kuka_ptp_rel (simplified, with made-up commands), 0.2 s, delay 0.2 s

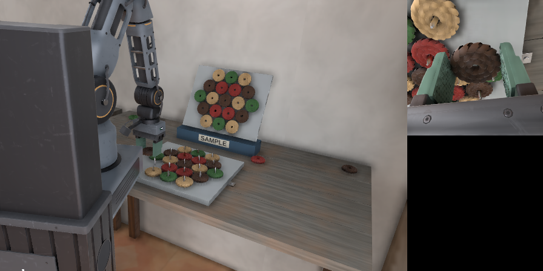R joints 19 24 144 2 13 0, 313 -87 83, 0 1 -100, 35 94 1, 53. Torso joints 556. Base. Camera -614 -343 524, 93 7 -37, 10 -99 6

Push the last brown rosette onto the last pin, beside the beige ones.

PTP_REL {A1 0.06, A2 -0.01, A3 -0.01, A4 0.01, A5 0.03, A6 -0.07}
GRIP(43.7)
